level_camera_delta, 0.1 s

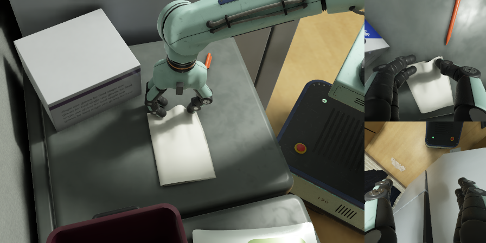R 452 657 1321, 0 100 0, -50 0 -86, 152, tips 0 -92 177, 15 90 178, -15 90 178. L 30 881 588, -1 100 5, 100 2 -2, 45, tips 0 35 176, 15 -31 178, -15 -33 178. Camera 1810, 4 85 53, 100 -5 0

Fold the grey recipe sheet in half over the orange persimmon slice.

R500500500 L500503500500500500461t500478493i500518495m500518495
